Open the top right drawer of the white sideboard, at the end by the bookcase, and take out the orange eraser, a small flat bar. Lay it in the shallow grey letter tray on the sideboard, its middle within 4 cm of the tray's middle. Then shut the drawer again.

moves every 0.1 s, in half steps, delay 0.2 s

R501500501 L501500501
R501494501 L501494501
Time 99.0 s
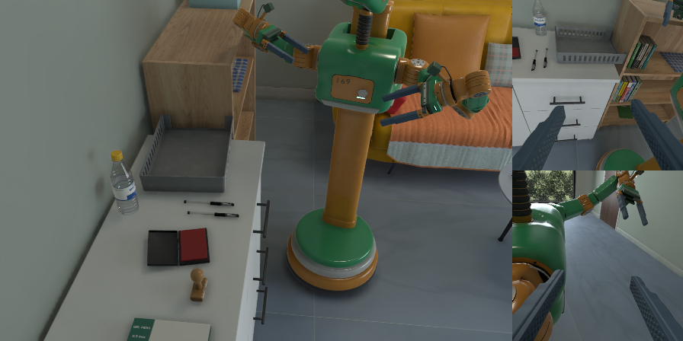C537 R538650592578529444442497418080e509666659 L587658518420551532521474594080e651660534

R501482501e500482500 L501480501e500482500
R501466501e501464501 L501466501e501464501
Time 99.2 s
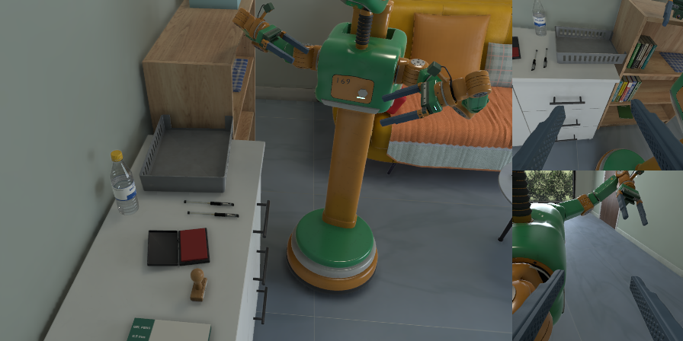C537 R538650592578529444442498418080e509666659 L587657518420551532521474594080e651660534

R503454503e499456499 L501454501e499456499
R503450503e496456496 L503450503e496454499
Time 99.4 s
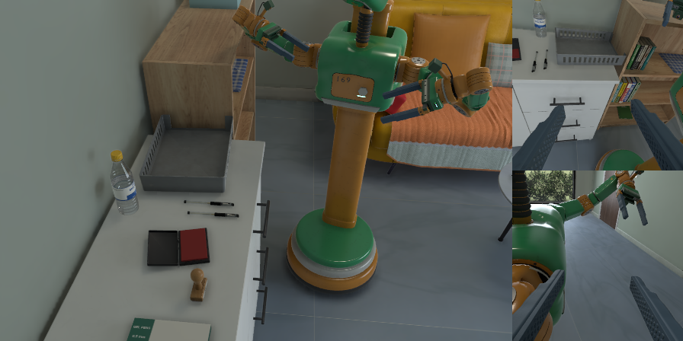C537 R538647592578529444442498418080e509664659 L586654518420551532521474594080e651658534

R500454503e499456499 L500454503e499456499
R500458503e500456500 L500458503e500458500
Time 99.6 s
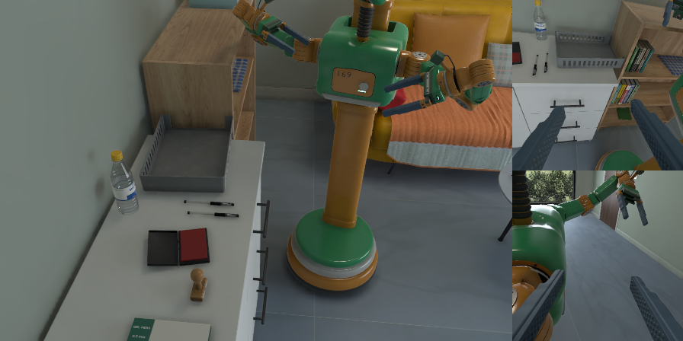C537 R538642592578530444443497418080e509659659 L587649518420551532521474594080e651653534

R501464501e501462501 L501464501e501464501
R501478501e504472504 L501478501e507474501
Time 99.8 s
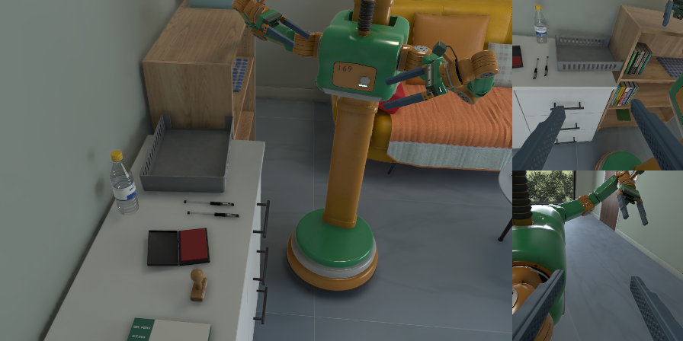C537 R538637592578529445443497418080e508654659 L586644518420551532521474594080e650648534

L501494501e504490501
hold
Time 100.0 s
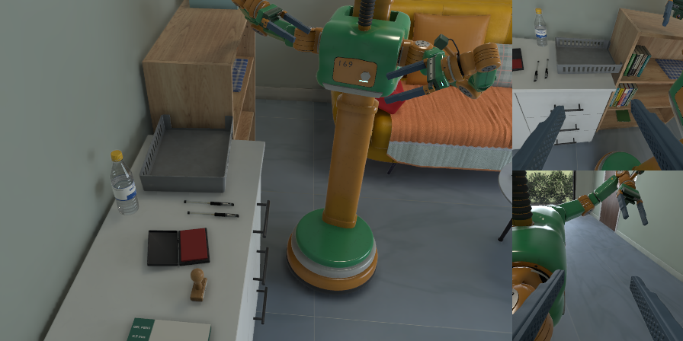C537 R538633592578529444443498418080e508650659 L586640518420551532521474594080e651643534

hold
hold
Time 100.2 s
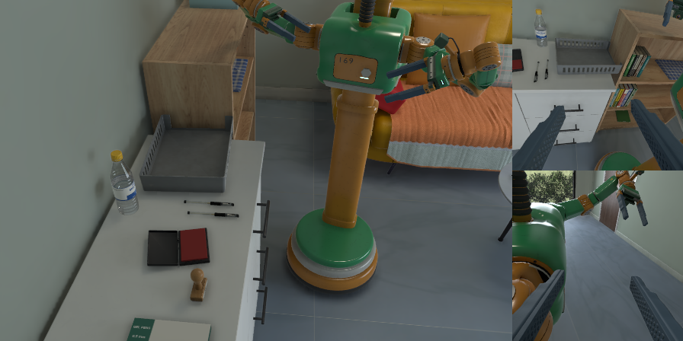C537 R538633592578529444443497418080e509648659 L587640518420551532521474594080e651642534

hold
R501502501
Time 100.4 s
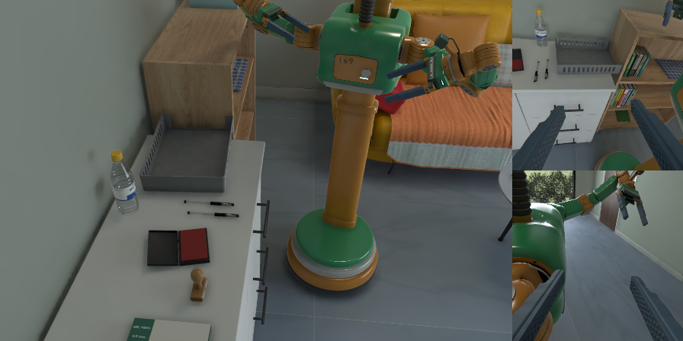C537 R538633592578529444442498418080e509648659 L586640518420551532521474594080e651642534

R500510497507500501500
R495524487518502501500e486494489
R489542476531504499500e474498478
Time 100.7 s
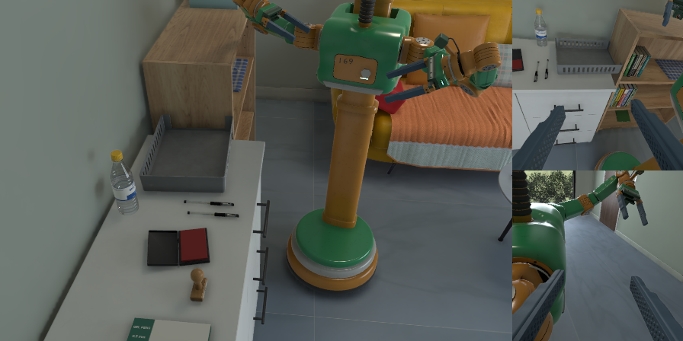C537 R538633592578529444443498418080e509648659 L586640518420551532521474594080e651642534

R485560469542506502500e467490468
R482578467555510506500e461488457
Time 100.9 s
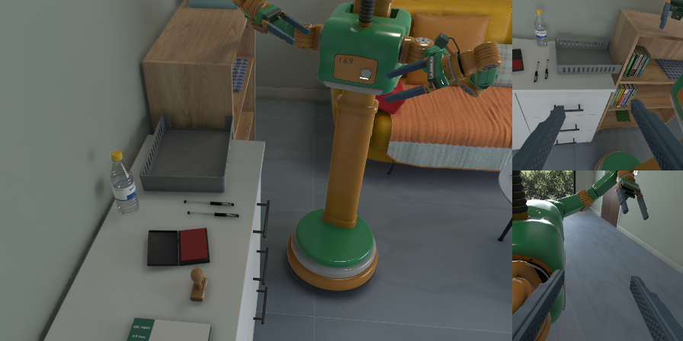C537 R537636590578533446442503418080e508648658 L587640518420551532521474594080e651642534

R479594464564514511500e459488450
R475608462570518519500e453484439
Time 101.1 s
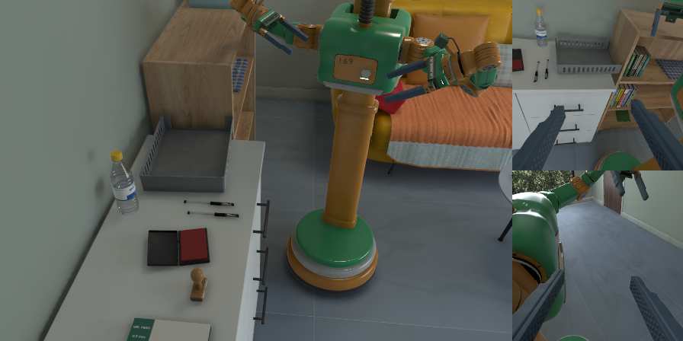C537 R535642587577541451441516421080e504647655 L586640518420551532521474594080e651642534

R472620463572524529500e453484428
R468624464569528538500e458488416
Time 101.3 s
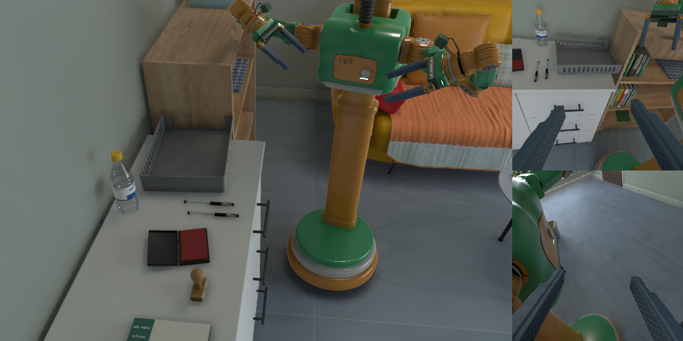C537 R533652582574554460437532429080e499645649 L586640518420551532521474594080e651642534

R461624466564532549500e465490406
R455620466552534558500e476492397
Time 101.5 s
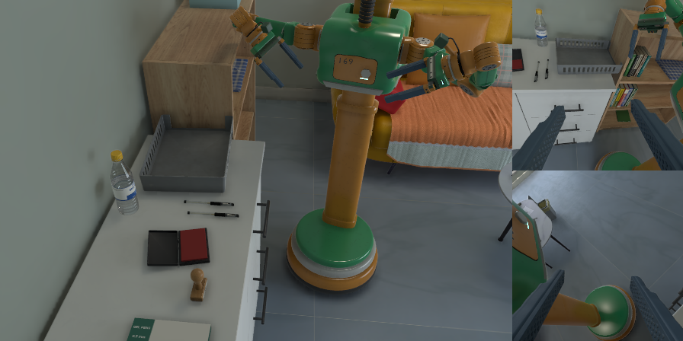C537 R530665578565571472429544445080e494644641 L586640518420551532521474594080e651642534

R451610462537532566500e486490396 Le499498501
R452594455522530570500e499490391
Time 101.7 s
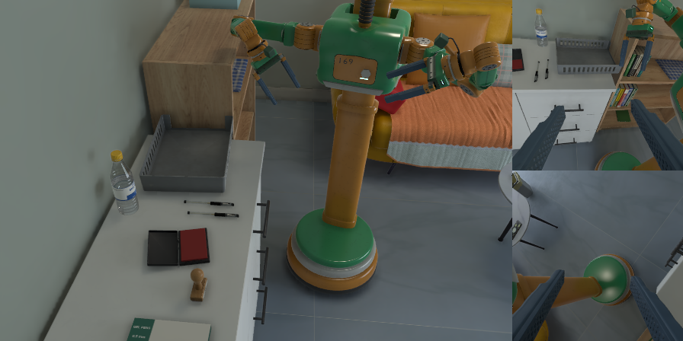C537 R526679574550586486417543464080e490642630 L586640518420551532521474594080e651642534

R457576443505528571500e507494394
R466558432486522567500e517496401
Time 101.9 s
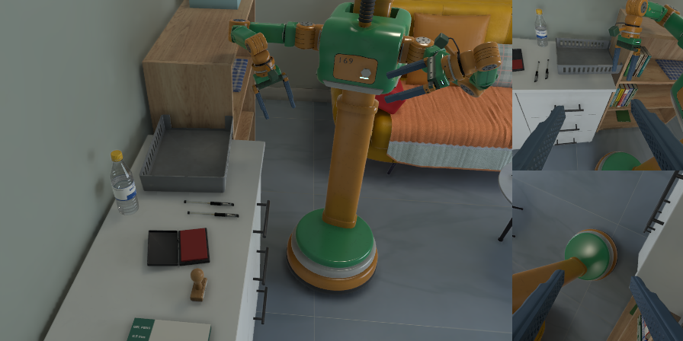C537 R521692570528596497406526480080e488642619 L586640518420551532521474594080e652642534

R481542424473514557500e529502403
R498530421463508548500e535504414
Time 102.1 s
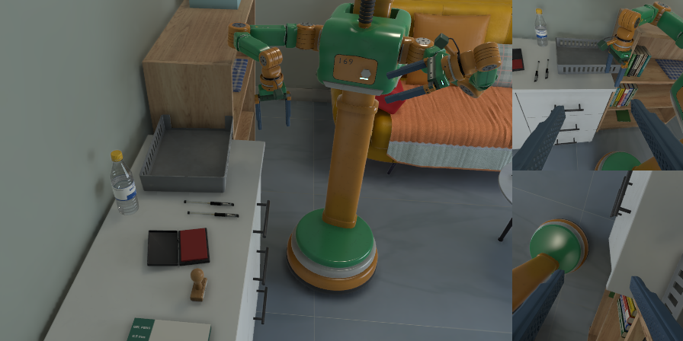C537 R516701564501600500400501491080e489641607 L587640518420551532521474594080e651642534

R515518420457502536500e539506424
R528508424455496524500e541506437
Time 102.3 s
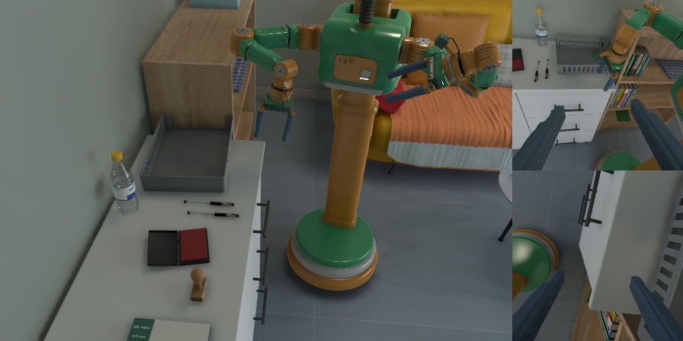C537 R513707555479597493402479498080e492641596 L587640518420551532521474594080e651642534

R539504435457492514500e540504447
R542500447462492508500e531506458
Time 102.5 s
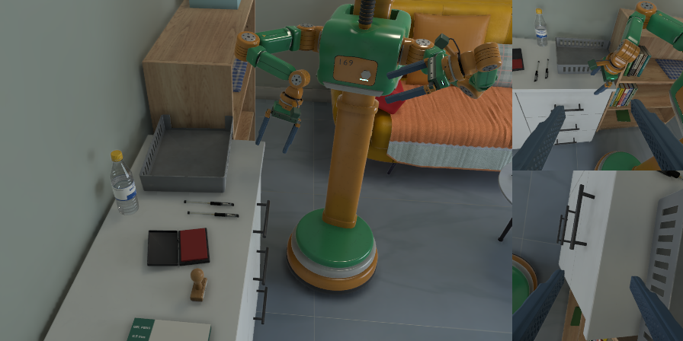C537 R515709547464591480407464503080e496642587 L587640518420551532521474594080e651643534

R540498461470492502500e526506470
R532500472479492499500e519502480
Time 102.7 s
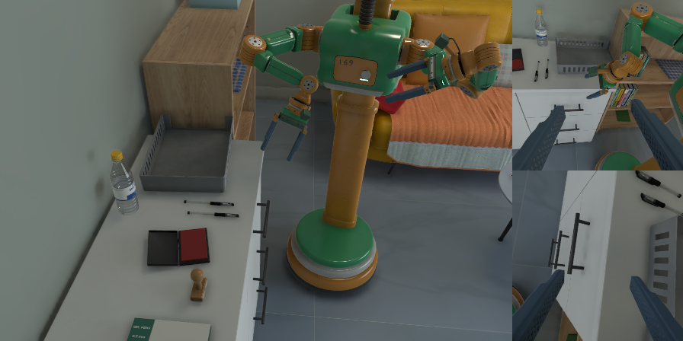C537 R519710539459584465409459507080e501642581 L587640518420551532521474594080e651642534

R519498485487494499500
R507498496
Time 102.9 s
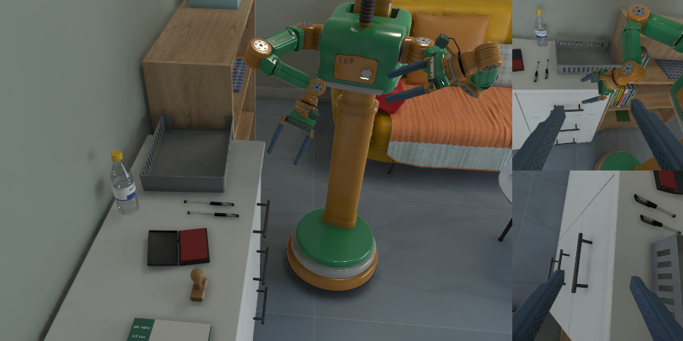C537 R523710534459579455410458509080e504643578 L587640518420551532521474594080e651642534

hold
R500500503499500499500
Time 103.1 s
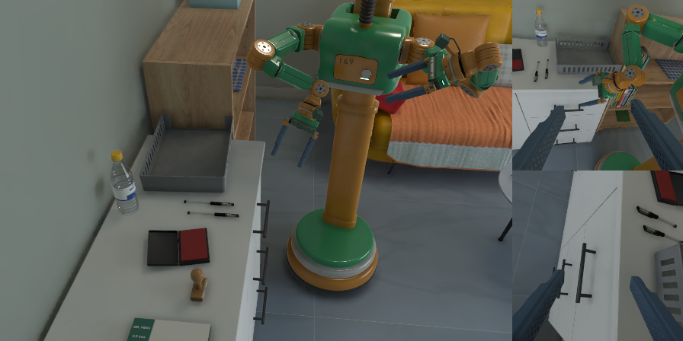C537 R525710532460577450409459509080e505643576 L587640518420551532521474594080e651642534

R500500503
hold
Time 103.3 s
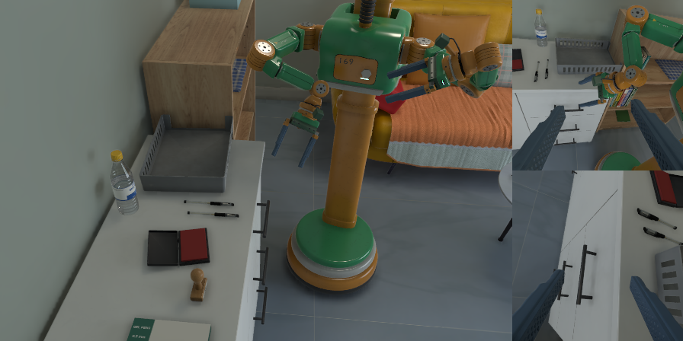C537 R526710532460577450409459509080e505643576 L587640518420551532521474594080e651642534

R499506501e499506501 L500506503e500504500
R500518503e500520500 L500518503e499516501
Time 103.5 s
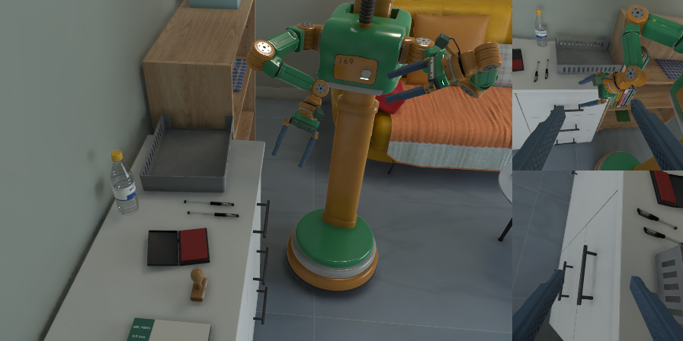C537 R526710532460577449409459509080e505643576 L587640518420551532521474594080e651642534

R500532503e500534500 L499532504e496532499
R499544501e500544500 L499542504e496546499
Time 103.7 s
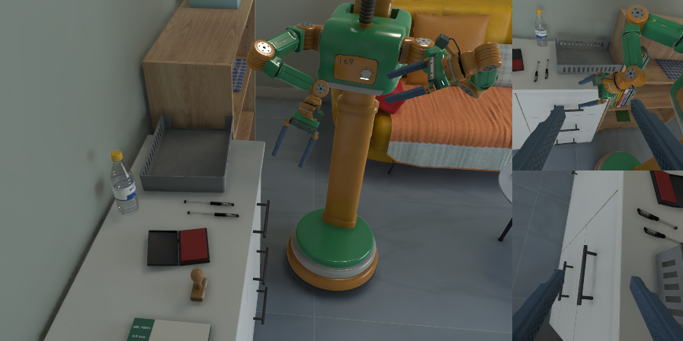C537 R526710532460577449409459509080e505644576 L587641518420551532521474594080e652643534

R499552501e500550500 L500552503e499552499
R500558503e501556499 L500560503e503556500
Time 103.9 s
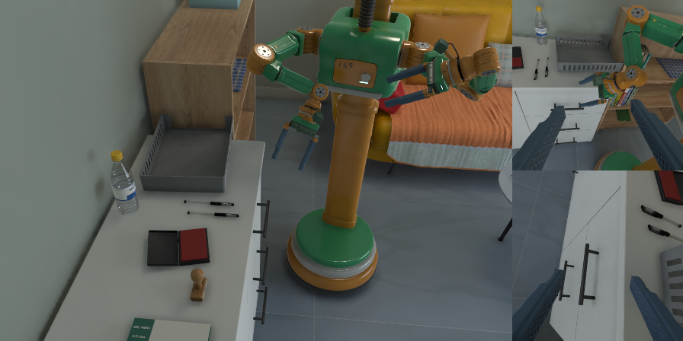C537 R526714532460577449409459509080e505647576 L587644518420551532521474594080e652646535

R500548503e501546499 L499548504e501546501
R500538503e500538500 L499538504e499536499
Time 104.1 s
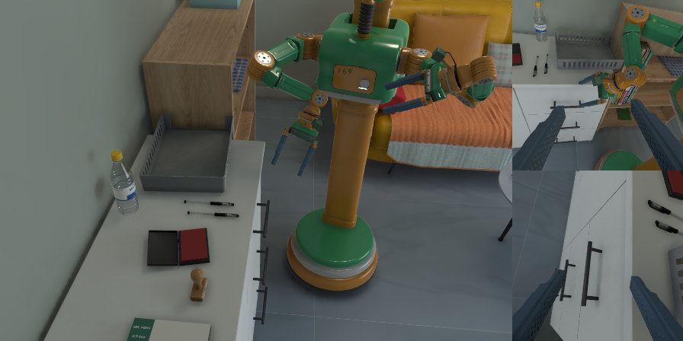C537 R526720532460577449409459509080e505653576 L587650518420551532521474594080e652652535

R500534503e500536500 L499534504e499534499
R500530503e500530500 L500530503e496530499
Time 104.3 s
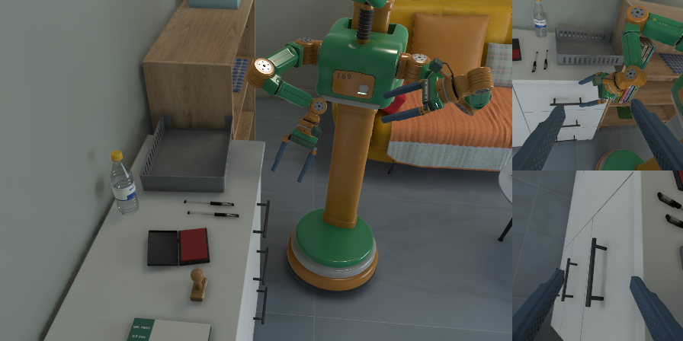C537 R526726532460577449409459510080e506658576 L587656518420551532521474594080e652657535

R500532503e500530500 L500530503e496530499
R499536501e499536501 L499536504e496536499
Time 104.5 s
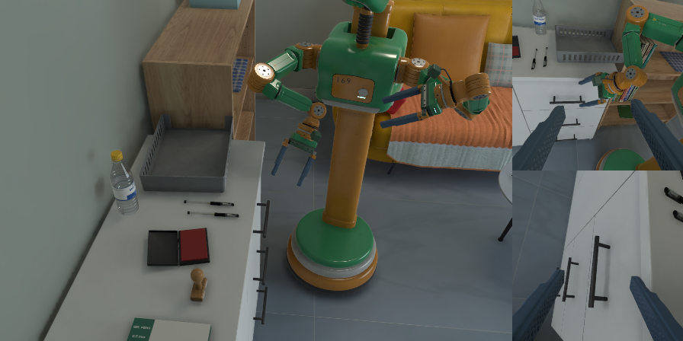C537 R526730532460577449409459510080e506662576 L587660518420551532521474594080e652661535

R499542501e499544501 L497542503e497542500
R500540503e500544500 L499540501e496542499
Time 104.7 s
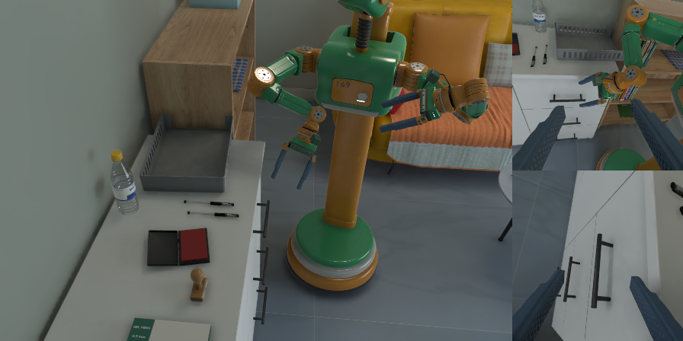C537 R526733532460577449409459510080e506666576 L587663518420551532521474594080e652665535

R500532503e499536501 L500530503e493536499
R499518501e499522501 L499518504e493520496
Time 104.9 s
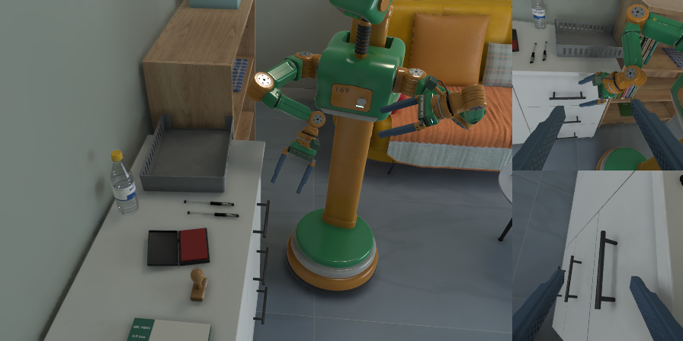C537 R526738532460577449409459509080e505670576 L587668518420551532521474594080e652669535

Le496510499
L500500503
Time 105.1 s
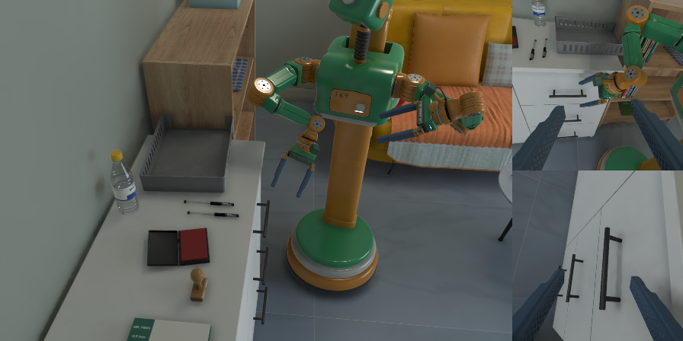C537 R526742532460577449409459509080e505675576 L587672518420551532521474594080e652674535

hold
R501500501
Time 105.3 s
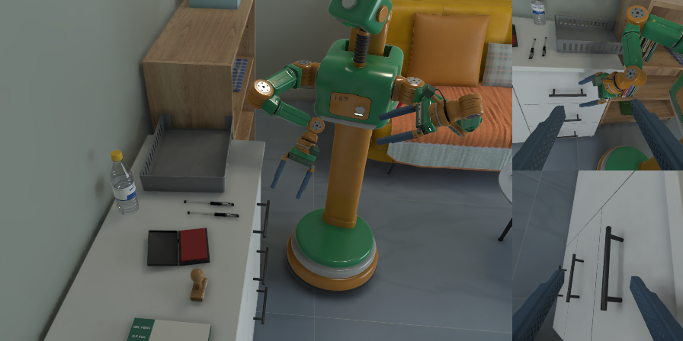C537 R525742532461577449409459509080e505676576 L587672518420551532521474594080e651675534

hold
R497508503500500500460
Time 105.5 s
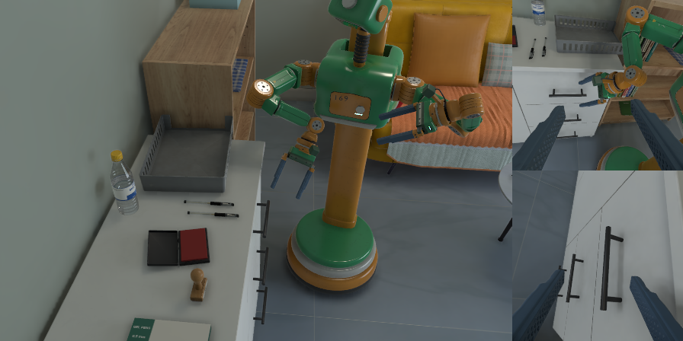C537 R525742532460577449409459509080e505676576 L587672518420551532521474594080e651674534

R489526506500498500460
R476544508499498499460
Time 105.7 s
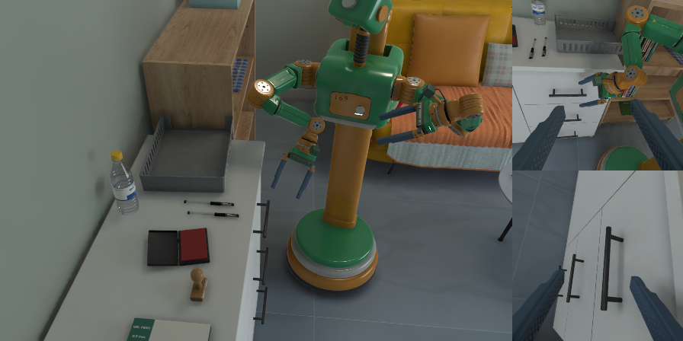C537 R526742532460577449409459509080e505675576 L587672518420551532521474594080e651675534

R458554510496498496477
R451554511496498496500
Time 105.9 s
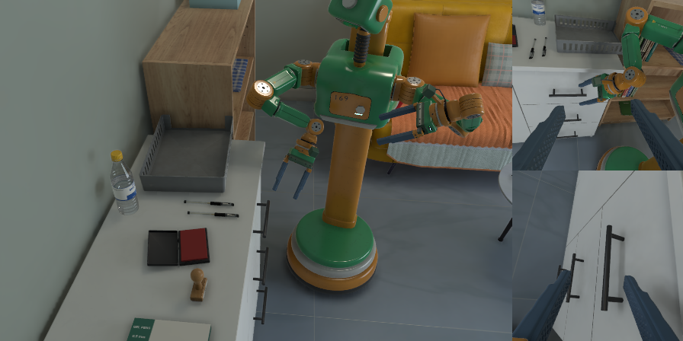C537 R525745532461577449409459509053e505677577 L587672518420551532521474594080e651675534

R458548504497500497500
R469540495497500497500
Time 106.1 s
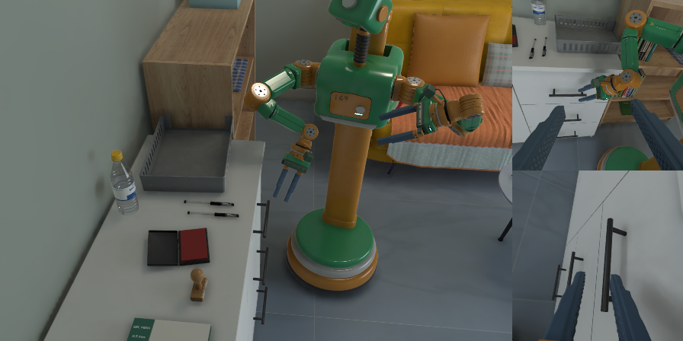C537 R520751533462576448409461509030e502680580 L587672518420551532521474594080e651675534

R476536488
R481532485e507514496
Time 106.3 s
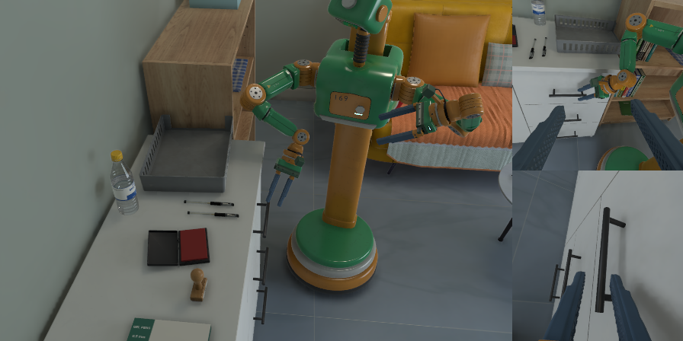C537 R515756533463576447408462510030e499683583 L587672518420551532521474594080e651675534

R487528485e510508490
R490520488
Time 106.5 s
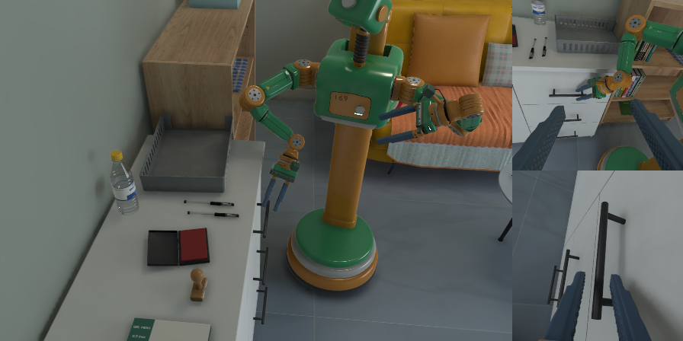C537 R512760532463576446408462510030e499685584 L587672518420551532521474594080e651675534

hold
R500502500
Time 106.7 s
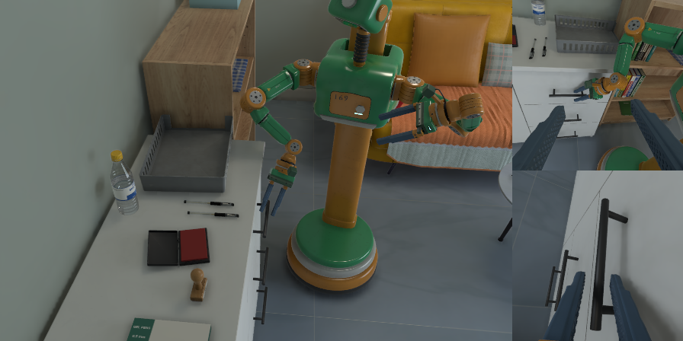C537 R511764530463576446408462510030e500686583 L587672518420551532521474594080e651674534

hold
hold
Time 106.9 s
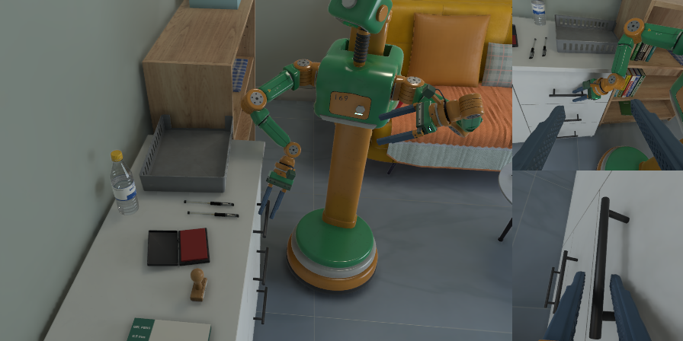C537 R510765529463576446408463510030e500687583 L587673518420551532521474594080e651674534

R500498503500500500470
hold
hold
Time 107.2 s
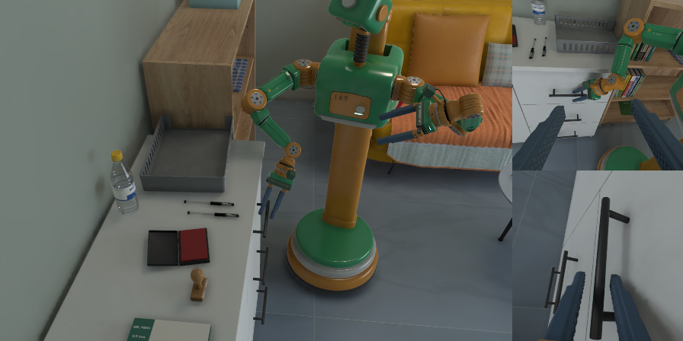C537 R510765529464576446408463510030e500687583 L587672518420551532521474594080e651674534

hold
hold
